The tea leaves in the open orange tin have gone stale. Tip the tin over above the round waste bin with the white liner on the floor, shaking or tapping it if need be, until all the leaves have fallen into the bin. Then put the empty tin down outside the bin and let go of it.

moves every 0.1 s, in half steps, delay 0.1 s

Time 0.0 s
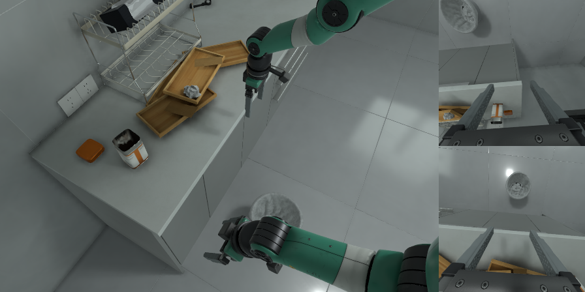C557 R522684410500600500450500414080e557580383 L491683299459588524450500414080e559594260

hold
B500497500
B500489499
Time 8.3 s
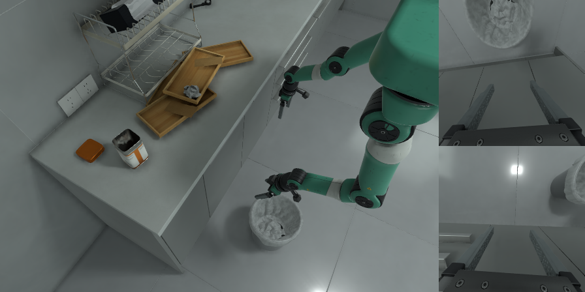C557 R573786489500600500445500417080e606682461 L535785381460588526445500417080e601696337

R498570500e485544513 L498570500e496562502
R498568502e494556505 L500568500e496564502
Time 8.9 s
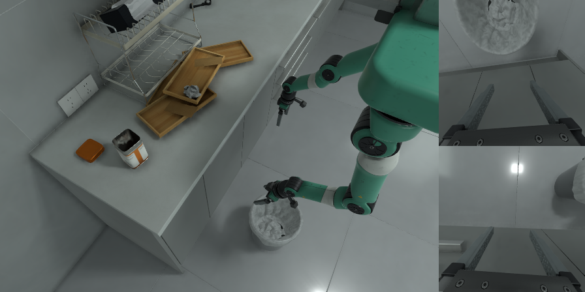C557 R573802489500600500445500417080e603694463 L535802381460588526445500417080e601711338

R498560500e504566498 L502558500e504562498
R498548500e523580482 L500546500e506554495
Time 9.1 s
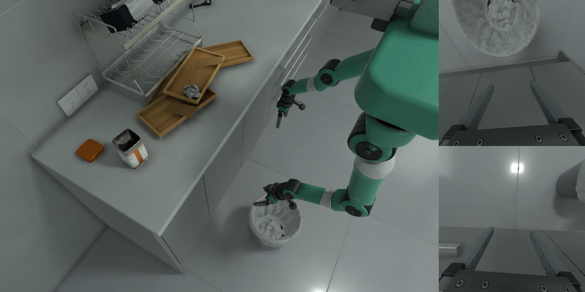C557 R573807489499600501445500417080e603699463 L535807381460588526445500417080e601716338

Re523562482
hold
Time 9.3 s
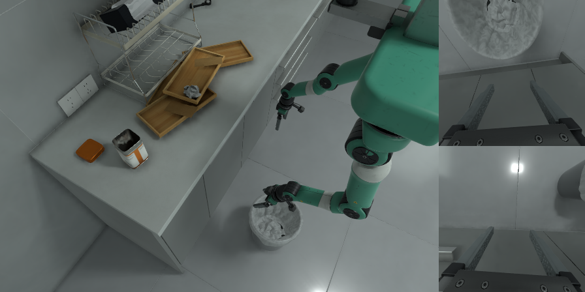C557 R573812489500600500445500417080e604704463 L535811381460588526445500417080e601721337

L500504500
R502502500
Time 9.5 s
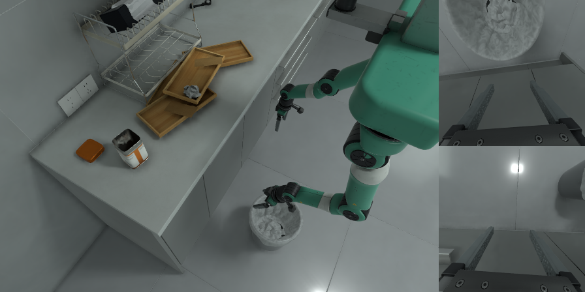C557 R573813489500600500445500417080e606709461 L535812381460588526445500417080e602723337

hold
hold
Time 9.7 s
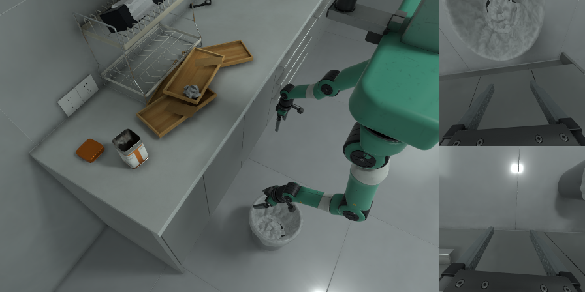C557 R573813489500600500445500417080e606709461 L535813381460588526445500417080e602723337

hold
L492496503502500504500
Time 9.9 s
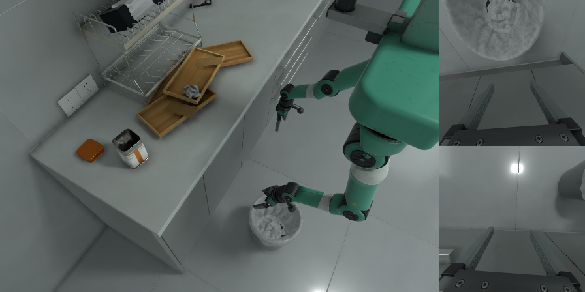C557 R573813489500600500445500417080e606709461 L535813381460588526445500417080e602723337

L482488506505498508500
L465472509509494515500
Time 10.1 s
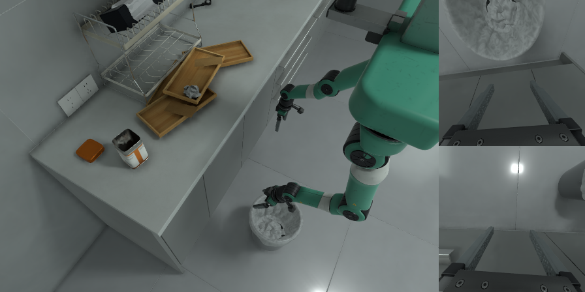C557 R573814489500600500445500417080e606709461 L535812381459587527445500417080e602723337

L447458511514492523500
L431440512519488530500
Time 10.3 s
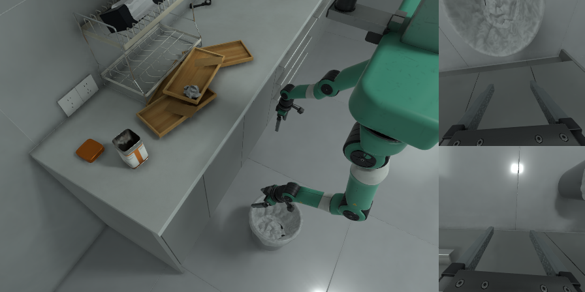C557 R573814489500600500445500417080e606709461 L533811382457586528446500416080e602723337

L418426509521486538500
L414412506524484542500
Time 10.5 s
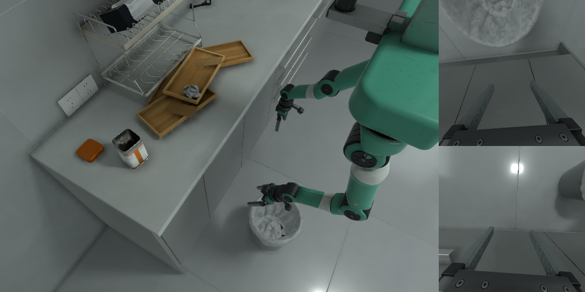C557 R573814489500600500445500417080e606709461 L527806383448580531449500414080e602723337

L414406502524484544500
L417398495524484544500
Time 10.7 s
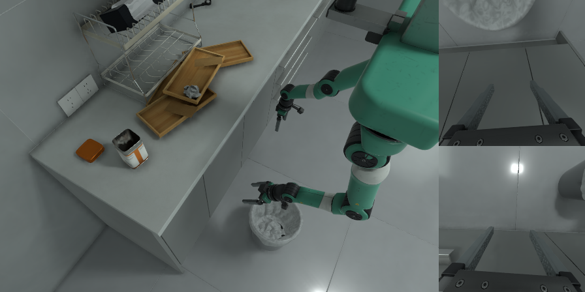C557 R573813489500600500445500417080e606709461 L520799383438571533452500412080e603723338

L419394489522484544500
L422388481522482544500
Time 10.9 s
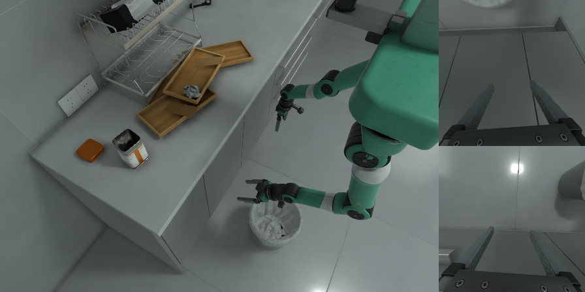C557 R573814489500600500445500417080e606709461 L514791383429561535456501410080e604722338

L425384474520482544500
L431382468520482546500
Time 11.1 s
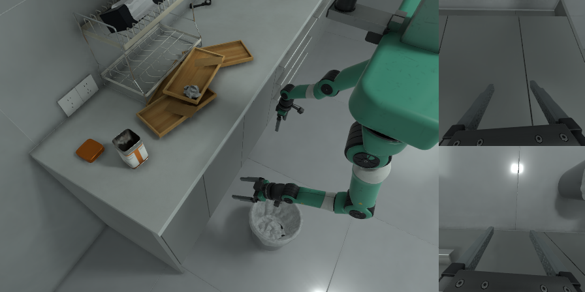C557 R573814489500600500445500417080e606709461 L507783382421551535460501408080e605722338

L436378461518482547500
L442374455518480547500
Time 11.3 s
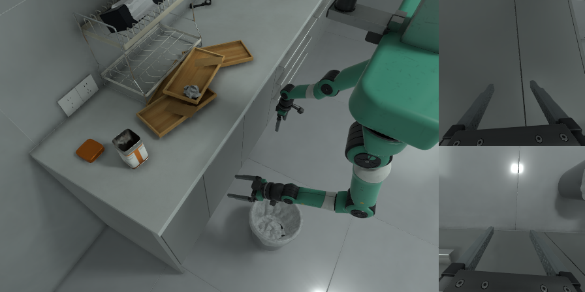C557 R573814489500600500445500417080e606709461 L503776380416542534464501407080e606722339

L445372447516478545500
L451368440516478545500
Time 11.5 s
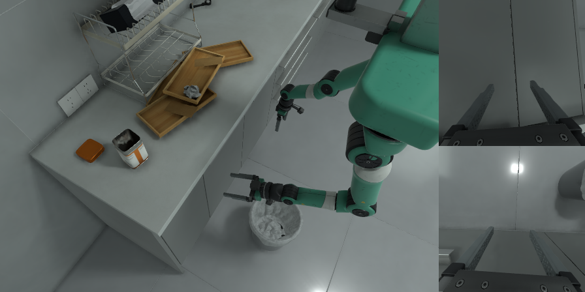C557 R573814489500600500445500417080e606709461 L497764377408526530469502405080e607722340

L456368434514478545500
L461364427512476547500
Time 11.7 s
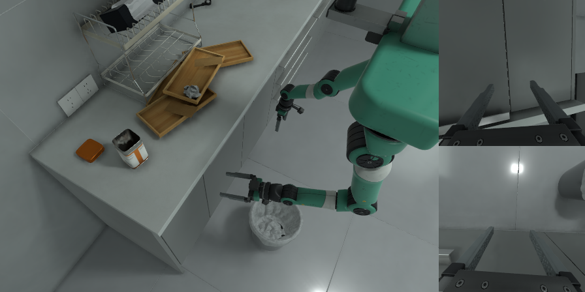C557 R573814489500600500445500417080e606709461 L494753372404514526474503403080e608722341

L465362425512476547500
L467360425510478547500
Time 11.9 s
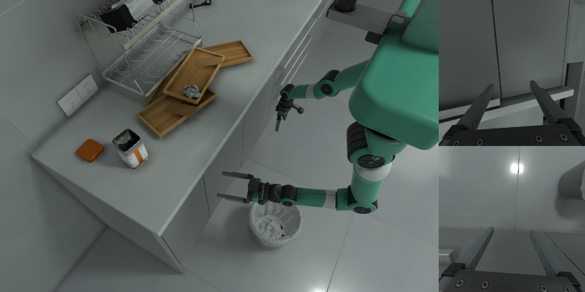C557 R573814489500600500445500417080e606709461 L491743367402502520480503402080e608722342

L472358428508482545500
L472358436506488546500
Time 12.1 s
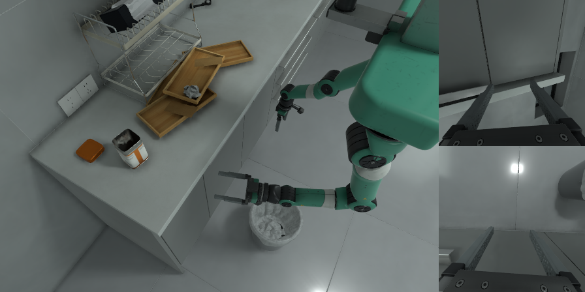C557 R573814489500600500445500417080e606709461 L488732361402489514485504401080e607722344

L471362448504496542500
L467380463501502534500
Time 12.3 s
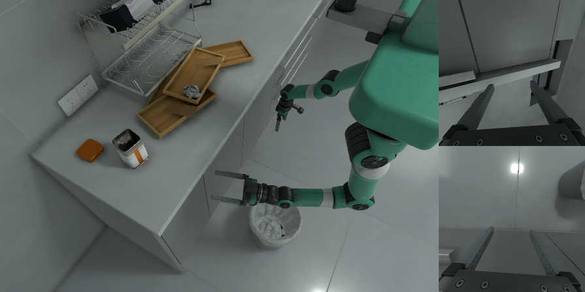C557 R573814489500600500445500417080e606709461 L486721356403477511488504401080e606723346

L460400477498508524500
L453426486495512514500
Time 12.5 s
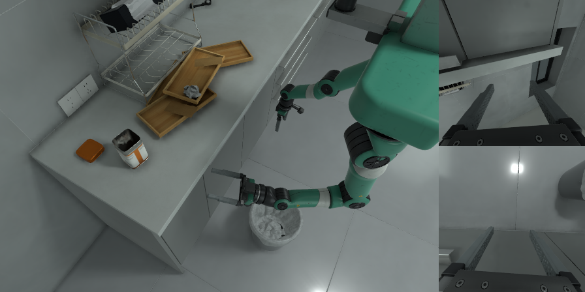C557 R573814489500600500445500417080e606709461 L483711353406468511487503401080e603723347

L447446493493514507500
L442458501490516501500
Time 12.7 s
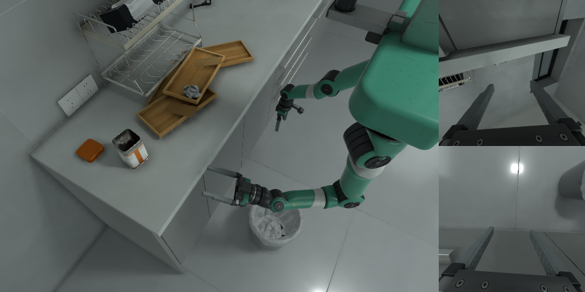C557 R573814489500600500445500417080e606709461 L479705353408464515483501401080e599724348

L439466509490520497500
L434472524487526493500
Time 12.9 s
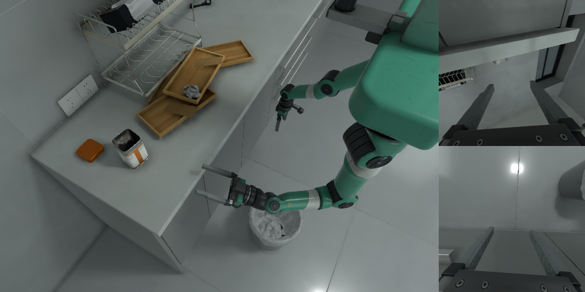C557 R573814489500600500445500417080e606709461 L475702353409464520479499402080e593725348

L429480536483532487500
L426492545480536480500
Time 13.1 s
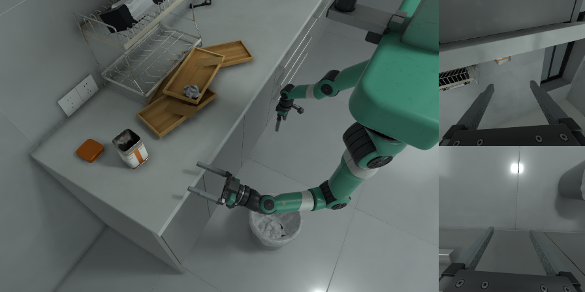C557 R573814489500600500445500417080e606709461 L470700355410466528472496404080e588725348

L426506547478536474500
L429518542479534468500
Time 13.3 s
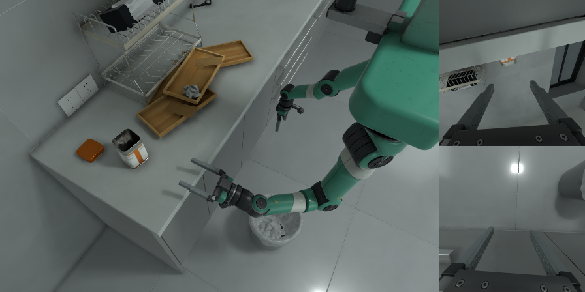C557 R573814489500600500445500417080e606709461 L464699358412472538463492408080e580725346

L431524536479530464500
L435526532478528460500
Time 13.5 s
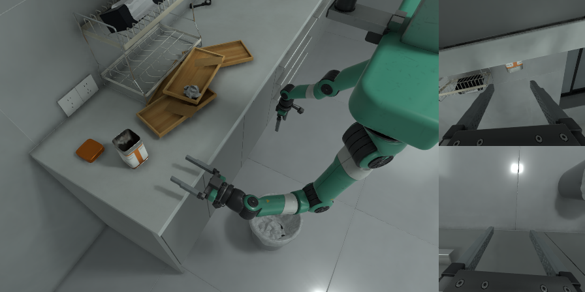C557 R573814489500600500445500417080e606709461 L459700362414481548453490412080e572724344

L434526526478524458500
L435522518478520456500
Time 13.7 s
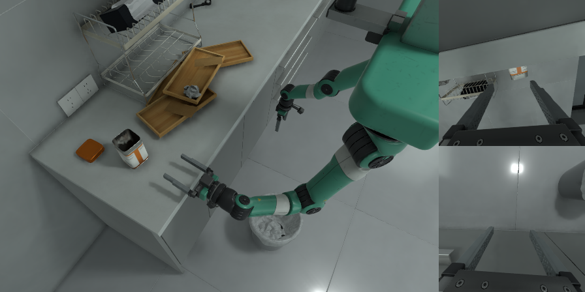C557 R573814489500600500445500417080e606709461 L454702364417493555446490417080e565722343

L435516514478516454500
L437502510478514454500
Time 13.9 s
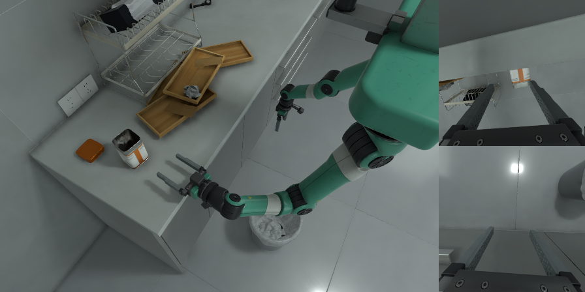C557 R573814489500600500445500417080e606709461 L448704366420506559440492420080e557719341

L437490510478510456500
L443476509481508462500
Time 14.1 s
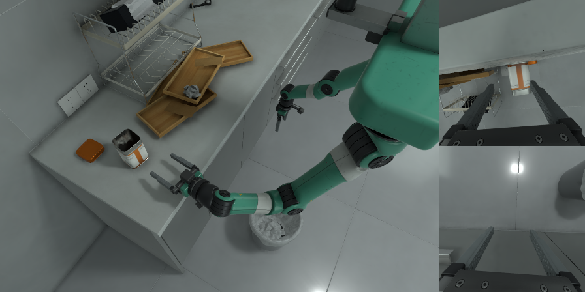C557 R573814489500600500445500417080e606709461 L443704367424519562436495423080e548715339

L449468509483506467500
L462466507486504475500
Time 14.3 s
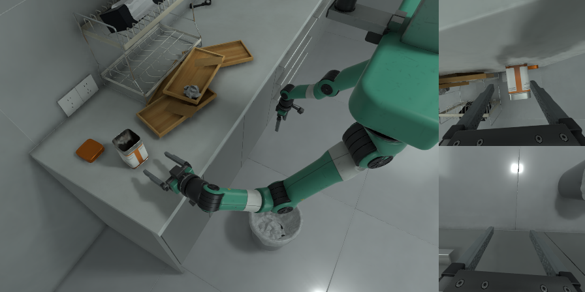C557 R573814489500600500445500417080e606709461 L439702368428530562434497425080e540709338

L474470506490502483500
L486480505
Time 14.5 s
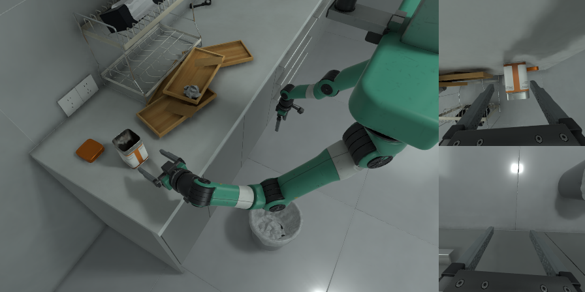C557 R573814489500600500445500417080e606709461 L436699368431537562433499426080e533703338

hold
L498496500498500498500
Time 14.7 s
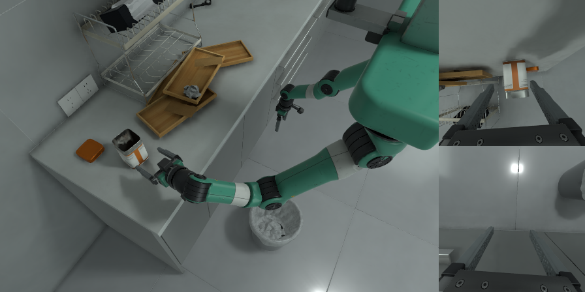C557 R573814489500600500445500417080e606709461 L435698369432540561433500426080e530700338

hold
hold
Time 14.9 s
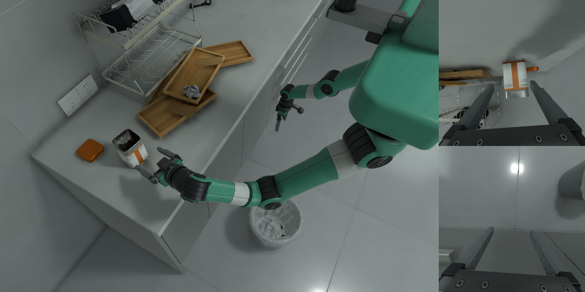C557 R573814489500600500445500417080e606709461 L435697369432541561433500426080e530699338

hold
L492502505
L485502509
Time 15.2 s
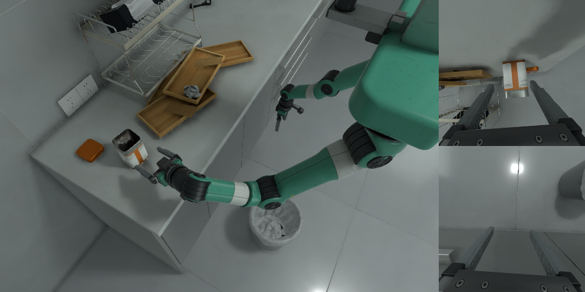C557 R573814489500600500445500417080e606709461 L434697369432541561433500426080e530699338

L469506515
L458512520
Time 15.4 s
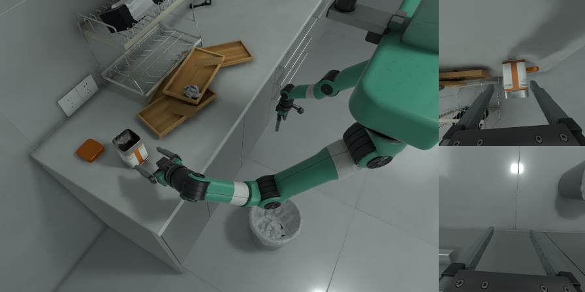C557 R573814489500600500445500417080e606709461 L434698369432541561433500426080e529699338

L448518527
L445522535
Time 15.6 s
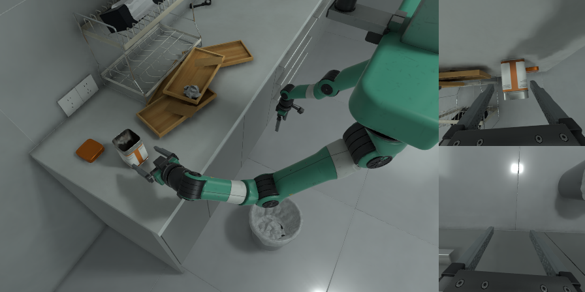C557 R573814489500600500445500417080e606709461 L431698370432541561433500426080e528697339

L438524546
L433524556
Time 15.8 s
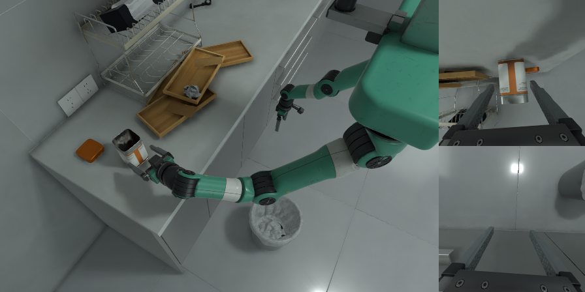C557 R573814489500600500445500417080e606709461 L426700373432541561433500426080e525694340

L433516558
L440510553
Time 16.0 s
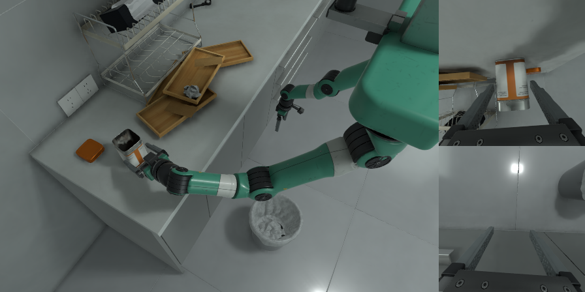C557 R573814489500600500445500417080e606709461 L422702377432541561433500426080e522690342

L453504540500498500500
L468502527
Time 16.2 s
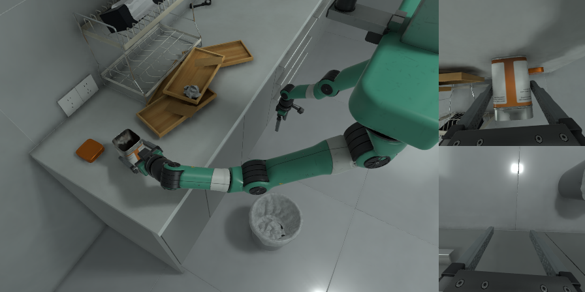C557 R573814489500600500445500417080e606709461 L416703381432541561433500426080e519684345

hold
L493500507
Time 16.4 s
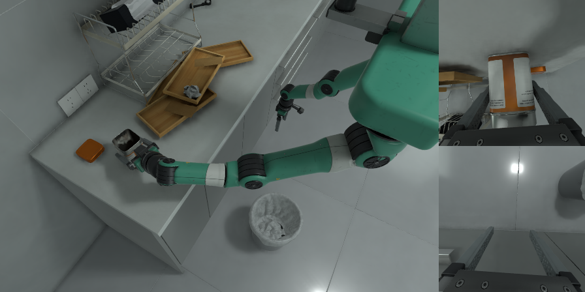C557 R573814489500600500445500417080e606709461 L413703384432541561433500426080e516679346

hold
hold
